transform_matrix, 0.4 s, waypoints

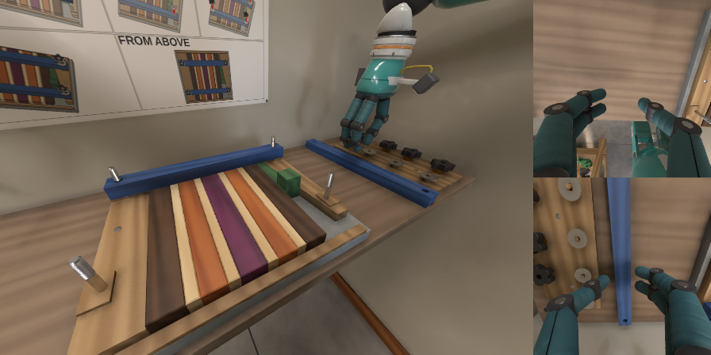R 453 -358 67, 0 3 -100, -18 98 3, 35, tips 0 -26 145, 12 25 147, -12 25 147. L 362 276 132, 1 -1 -100, 10 -99 1, 44, tips 0 31 145, 12 -30 147, -12 -30 146. Base. Head -22 33. Camera 191 -33 210, 78 -31 -55, -37 -93 0
right matrix: -0.983 -0.183 0.004 0.453 -0.183 0.983 0.030 -0.358 -0.010 0.028 -1.000 0.067; gripper: 0.035; thumb: 0.000 -0.026 0.145; index: 0.012 0.025 0.147; middle: -0.012 0.025 0.147
left matrix: 0.995 0.101 0.008 0.362 0.101 -0.995 -0.007 0.276 0.008 0.008 -1.000 0.132; gripper: 0.044; thumb: 0.000 0.031 0.145; index: 0.012 -0.030 0.147; middle: -0.012 -0.030 0.146
base: 0.000 0.000 0.000
head: -0.382 0.580

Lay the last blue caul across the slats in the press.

right matrix: -0.984 -0.179 0.004 0.443 -0.179 0.983 0.035 -0.358 -0.010 0.033 -0.999 0.024; index: 0.012 0.026 0.147
left matrix: 0.995 0.101 0.008 0.363 0.101 -0.995 -0.007 0.276 0.007 0.008 -1.000 0.131
